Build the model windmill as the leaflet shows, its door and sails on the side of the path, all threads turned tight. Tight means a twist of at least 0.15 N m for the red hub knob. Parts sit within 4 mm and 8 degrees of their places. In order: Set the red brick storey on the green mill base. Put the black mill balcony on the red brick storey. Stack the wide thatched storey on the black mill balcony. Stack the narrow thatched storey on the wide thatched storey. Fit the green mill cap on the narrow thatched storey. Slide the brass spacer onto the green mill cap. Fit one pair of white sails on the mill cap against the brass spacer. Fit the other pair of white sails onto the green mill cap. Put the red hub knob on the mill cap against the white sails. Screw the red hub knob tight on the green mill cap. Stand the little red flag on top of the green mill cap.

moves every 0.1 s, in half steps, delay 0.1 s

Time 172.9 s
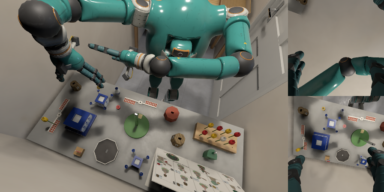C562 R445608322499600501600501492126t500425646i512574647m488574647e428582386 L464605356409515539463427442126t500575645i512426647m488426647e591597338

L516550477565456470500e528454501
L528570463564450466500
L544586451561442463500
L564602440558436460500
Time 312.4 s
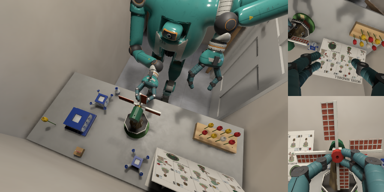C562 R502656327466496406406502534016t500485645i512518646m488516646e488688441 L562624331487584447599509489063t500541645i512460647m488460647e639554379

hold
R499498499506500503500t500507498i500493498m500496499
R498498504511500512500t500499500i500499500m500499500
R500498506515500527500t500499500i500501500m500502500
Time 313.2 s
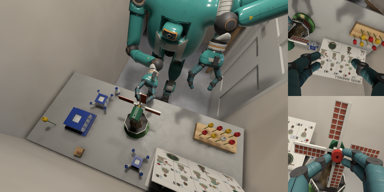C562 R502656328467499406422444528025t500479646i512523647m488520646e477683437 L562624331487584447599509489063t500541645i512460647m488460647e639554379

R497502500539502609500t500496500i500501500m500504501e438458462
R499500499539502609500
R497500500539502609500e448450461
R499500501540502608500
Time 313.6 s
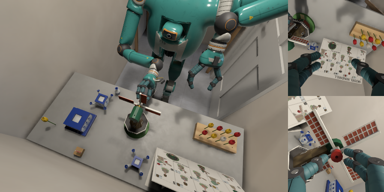C562 R501656328466498406490401505032t500475646i512524647m488524647e465674429 L562624331487584447599509489063t500541645i512460647m488460647e639554379

R497498500540502608500e455444460
R500500500540500608500
R499498499540500608500e466438461
R500498500540502608500
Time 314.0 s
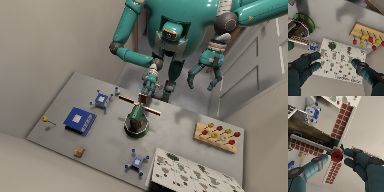C562 R501656328467499406566428478032t500475646i512524647m488524647e456661421 L562624331487584447599509489063t500541645i512460647m488460647e639554379

R499498501539502609500e477434461
R499498501539502609500
R499496499539502606500e489432461
R501498499539502603500
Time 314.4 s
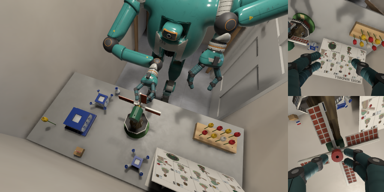C562 R501655328467498406594496467032t500475646i512524647m488524647e452647412 L562624331487584447599509489063t500541645i512460647m488460647e639554379

R500498500539502603500e500430465
R501498499537502602500
R501496499537502602500
R503500500537502602500e515434469
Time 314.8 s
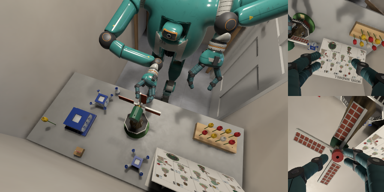C562 R501655328466499406566571475032t500475646i512524647m488524647e453633405 L562624331487584447599509489063t500541645i512460647m488460647e639554379

R503498500536502600500
R501498499536502598500
R501500499536502598500e529434473
R503500500536502600500
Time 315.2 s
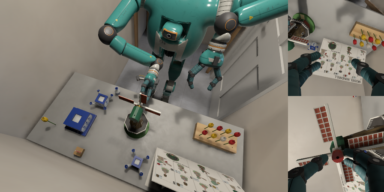C562 R501655328467498406488599503032t500475646i512524647m488524647e458618399 L562624331487584447599509489063t500541645i512460647m488460647e639554379

R503500500536502600500
R501500499537502599500
R501500499539502600500e553436481
R503502500537502602500
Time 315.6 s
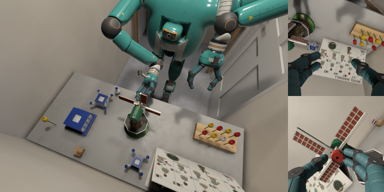C562 R502655328467499406423559526032t500475646i512524647m488524647e468604394 L562624331487584447599509489063t500541645i512460647m488460647e639554379

R501502499535502596500
R500502500522502562500
R500500500
hold
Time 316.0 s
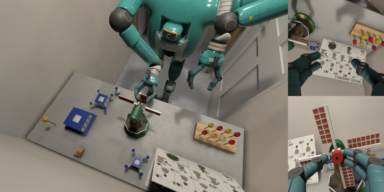C562 R502655328467498406406513533032t500475646i512524647m488524647e476597392 L562624331487584447599509489063t500541645i512460647m488460647e639554379

R500500500501500499500
hold
Rt500505500i500496500m500495500
R500502497i500495500m500494500
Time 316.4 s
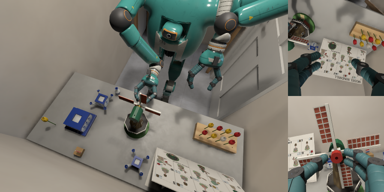C562 R502655328467499406407513533031t500475646i512524647m488524647e476597393 L562624331487584447599509489063t500541645i512460647m488460647e639554379

R500504494502498496500t500506500i500495500m500494500
R499504496t500506500i500495500m500494500
R499502499499500496500t500505500i500495500m500494500
R500500500497500491500t500501500i500495500m500499500
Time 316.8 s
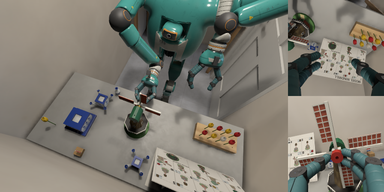C562 R502656327467500406407515532020t500482646i512518647m488518647e475598393 L562624331487584447599509489063t500541645i512460647m488460647e639554379

R500500500496500487500t500506498i500497499m500495498
R500500500494500481500t500511495i500493497m500491496
R500500500490500471500t500514494i500492496m500490496
R500498500482500451500t500511496i500494498m500492497
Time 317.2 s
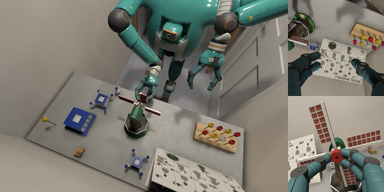C562 R502656327467501406409527532017t500483646i512517647m488517647e472600393 L562624331487584447599509489063t500541645i512460647m488460647e639554379

R499498501477500434500t500510496i500494498
R499500501474500425500
R497500500473500427500
R497500500473500427500
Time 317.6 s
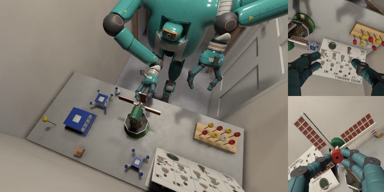C562 R501656327467501406440577522017t500483645i512517646m488517647e464609396 L562624331487584447599509489063t500541645i512460647m488460647e639554379

R499500501473500427500e470540514
R499500501474500428500
R500500500474498428500
R499500501474498428500
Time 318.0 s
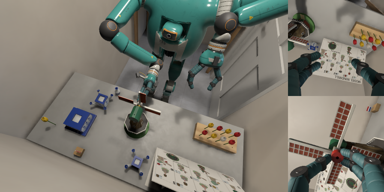C562 R501655327467500406490599504017t500484645i512517646m488517647e458618399 L562624331487584447599509489063t500541645i512460647m488460647e639554379

R497502500474500428500
R500502500476500427500t500509497m500491497
R500502500476500427500i500493497e485544519
R499502501474500428500t500511496i500491497m500489496
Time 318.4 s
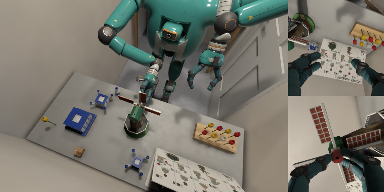C562 R501656327467501406544589485017t500483645i512517647m488517647e453629404 L562624331487584447599509489063t500541645i512460647m488460647e639554379

R499502501474500428500t500512495i500490496
R500502500476500427500t500513495m500488495
R500502500474500425500e495544521
R500502500473500427500m500488496
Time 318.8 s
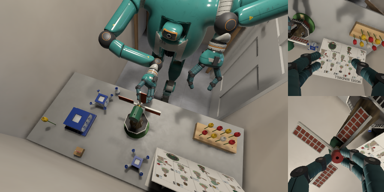C562 R500656328467501406583548471016t500484645i512517646m488517646e452640409 L562624331487584447599509489063t500541645i512460647m488460647e639554379

R500502500473500427500
R500502500473500424500t500511496i500491497m500490497
R500502500473498424500t500513495i500490496m500489496e505546526
R500502500472498423500t500511496i500491497m500490497
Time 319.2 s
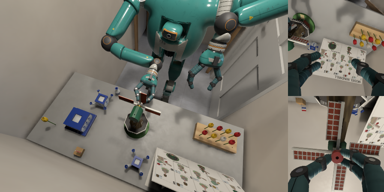C562 R500656328467500406594497467016t500483645i512517646m488517646e452651414 L562624331487584447599509489063t500541645i512460647m488460647e639555379

R503502500473500421500t500510496i500493497m500491497
R503502500473500421500t500509497i500494498m500492498e517546528
R501502499472500420500t500510496i500493497m500491497
R501502499471500415500t500512496i500491497m500490497e522546529
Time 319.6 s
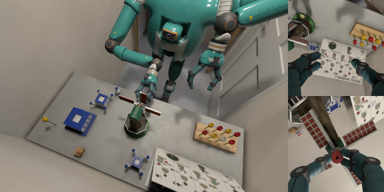C562 R501656327467500406570432476017t500483645i512517646m488517647e456661421 L562624331486584447599509489063t500541645i512460647m488460647e639554380

R501504501471500415500t500510496i500493497m500491497
R503502500471500415500t500511496i500492497m500490497e527546529
R503502500471500413500t500512495i500491497m500489496
R503502500468500410500t500513495m500488496e537544531
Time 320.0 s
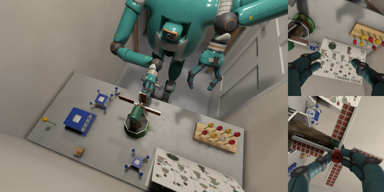C562 R501656327467500406521403492016t500483645i512517646m488517647e462671427 L562624331487584447599509489063t500541645i512460647m488460647e639554379

R501502499468500407500
R503500500467500405500i500490497m500489496e546540531
R503500500467500405500
R501500499468500404500e556536530
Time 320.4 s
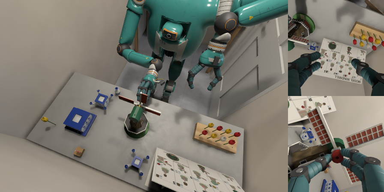C562 R501656327467500405446418519016t500483645i512516646m488516646e473680434 L562624331487584447599509489063t500541645i512460647m488460647e639554379

R503500500469500408500
R500500500481500444500e533518515
R500500500494500481500
Rt500511496i500492497m500491497
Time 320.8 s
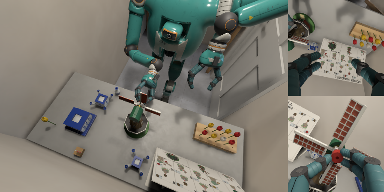C562 R501656327467501405417452528016t500483645i512516646m488516646e480685438 L562624331487584447599509489063t500541645i512460647m488460647e639555379

Rt500509497i500494498m500492498
R500500500499500499500
R500500500495500486500
R501500499490500468500m500492497
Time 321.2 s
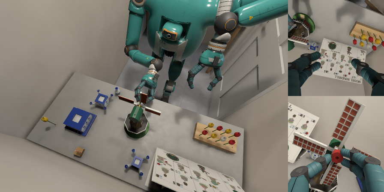C562 R501656327467500406416454529017t500483646i512516646m488517647e481685438 L562624331487584447599509489063t500541645i512460647m488460647e639555379

R501498499479500443500e536512515
R500500500473500421500
R500500500472500414500e560514523
R500500500473500421500
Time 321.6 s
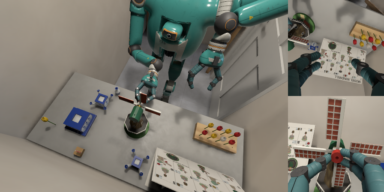C562 R501656327468501405406511532017t500483646i512516646m488516647e491688443 L562624331487584447599509489063t500541645i512460647m488460647e639554379

R500500500482502451500e552508517
hold
hold
hold
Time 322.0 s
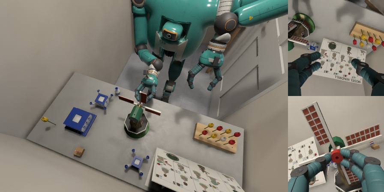C562 R501656327467500406411534531017t500483646i512516646m488516647e498689445 L562624331487584447599509489063t500541645i512460647m488460647e639554379

R501500501503500506500t500507497i500496498m500494498
R503502503505500514500t500502499i500498499m500498499
R503502506510500529500t500499500i500501500m500501500
R504500507517500547500t500498500i500502500m500502500
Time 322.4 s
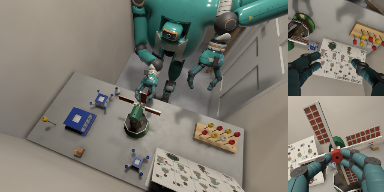C562 R501656327467500406408522532019t500482646i512518646m488517647e496689445 L562624331487584447599509489063t500541645i512460647m488460647e639554379

R503500506524498573500t500497500i500503500m500503500e444490484
R500500503532498593500t500496500i500503500m500504500
R499500501536500603500t500495500i500505500m500505500e426476468
R500502500537500605500i500503500
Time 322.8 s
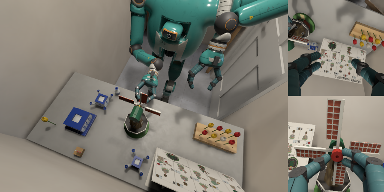C562 R502656328467500405412465531025t500478646i512521646m488520647e483686440 L562624331487584447599509489063t500541645i512460647m488460647e639554379

R499502499536500603500e432468465
R497500500536500603500
R497500500536500603500e440458465
R499500501537500602500
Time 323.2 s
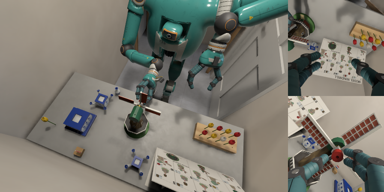C562 R502657328467500406466407512031t500476646i512523646m488523647e469678432 L562624331487584447599509489063t500541645i512460647m488460647e639554379

R497500500539500603500e450452464
R497500500537500605500
R499498499536498603500e457444463
R500498500537500602500
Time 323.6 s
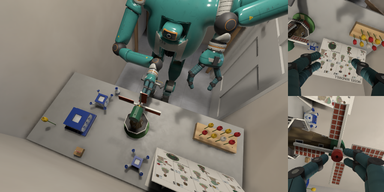C562 R501657328467500405550415483031t500476646i512523646m488523647e459667425 L562624331487584447599509489063t500541645i512460647m488460647e639554379

R499498501536500603500e469438461
R500500500536500603500
R499498499536500603500
R500498500537500602500e484434463
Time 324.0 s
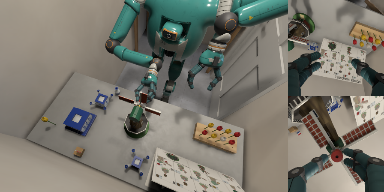C562 R501656328467500406593482468031t500476646i512523646m488523647e453654417 L562624331487584447599509489063t500541645i512460647m488460647e639554379

R500498500536500600500
R500496500535500599500
R500498500536500598500e500434465
R503498500535500596500
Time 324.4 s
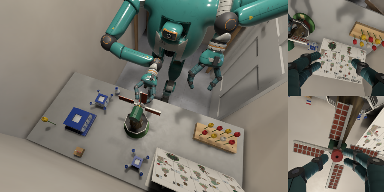C562 R501656329468500405582550472031t500476646i512523646m488523647e452640409 L562624331487584447599509489063t500541645i512460647m488460647e639554379

R501498499533500595500
R501498499533500595500e515436469
R501498499533500595500
R501500499533502595500
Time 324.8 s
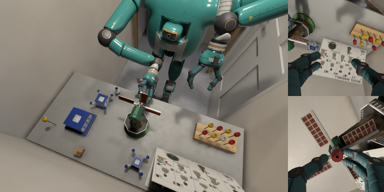C562 R501655328468500405517598494031t500476646i512523646m488524647e454626402 L562624331487584447599509489063t500541645i512460647m488460647e639554379

R503502500533502595500e529438473
R503500500533500592500
R501498499535500593500
R501502499533500595500
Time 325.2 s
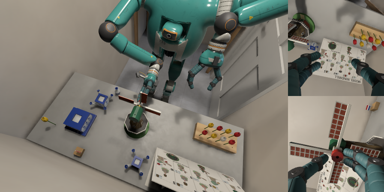C562 R501656328467500405448584518031t500476646i512523646m488524647e461613397 L562624331487584447599509489063t500541645i512460647m488460647e639554379

R503500500533500595500
R503500500532502590500e549444482
R501500499521500557500
hold
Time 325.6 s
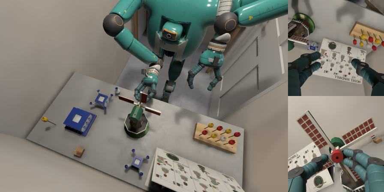C562 R502656328468500405411534531031t500476646i512523646m488524647e470602394 L563624331487584447599509489063t500541645i512460647m488460647e639554379

hold
hold
R500504497493502501500t500505500i500496500m500495500
R499506493486502502500t500506500m500494500
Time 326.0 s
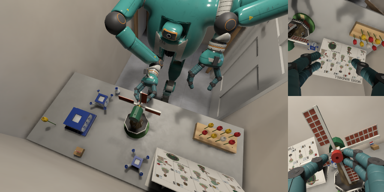C562 R502656328467500405411534531031t500476646i512523646m488523647e470603393 L562624331487584447599509489063t500541645i512460647m488460647e639554379

R499506496487500501500t500506500i500496500
R499502499494500497500t500506500i500495501m500494500
R500500500496500493500t500506500i500496501m500494500
R500498500495500488500t500500499i500495500m500499500
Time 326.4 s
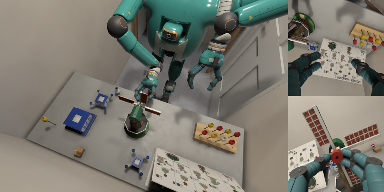C562 R502657327467493406411536529019t500482646i512519647m488518647e471606393 L562624331487584447599509489063t500541645i512460647m488460647e639554379

R499498499494498481500t500504499i500497499m500497499
R499500499491496470500t500509496i500494497m500493497
R499500501485496451500t500515494i500491496m500489496
R500498500478496433500t500511496i500493497m500491497
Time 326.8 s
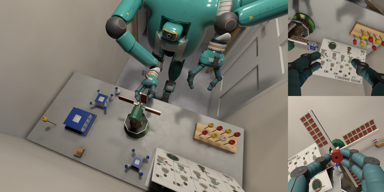C562 R501656327467493406419554525016t500483646i512517647m488516647e467609394 L562624331487584447599509489063t500541645i512460647m488460647e639554379

R500498500477496423500
R500498500477494423500
R497498500474494425500e470536517
R497500500473496427500
